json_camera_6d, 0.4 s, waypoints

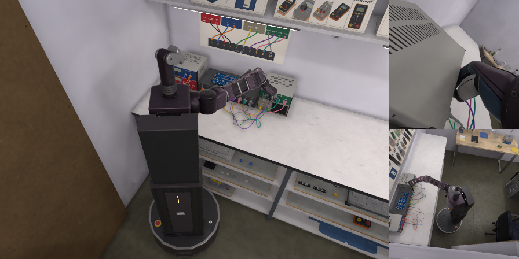R 485 -199 1720, 11 66 74, 88 28 -38, 7, tips 11 29 104, 19 49 106, 4 50 107, -10 42 103, -23 43 91. Base. Camera 2125, -3 -65 -76
{"arm": {"position": [0.485, -0.199, 1.720], "rotation": [0.464, -0.696, 0.548, 0.879, 0.284, -0.383], "gripper": 0.007, "thumb": [0.011, 0.029, 0.104], "index": [0.019, 0.049, 0.106], "middle": [0.004, 0.050, 0.107], "ring": [-0.010, 0.042, 0.103], "little": [-0.023, 0.043, 0.091]}, "base": [0.000, 0.000, 0.000]}

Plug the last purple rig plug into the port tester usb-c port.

{"arm": {"position": [0.484, -0.197, 1.717], "rotation": [0.460, -0.700, 0.546, 0.881, 0.284, -0.378], "gripper": 0.040, "thumb": [0.012, 0.011, 0.105], "index": [0.018, 0.067, 0.105], "middle": [0.004, 0.066, 0.106], "ring": [-0.011, 0.064, 0.102], "little": [-0.024, 0.065, 0.092]}, "base": [0.000, 0.000, 0.001]}
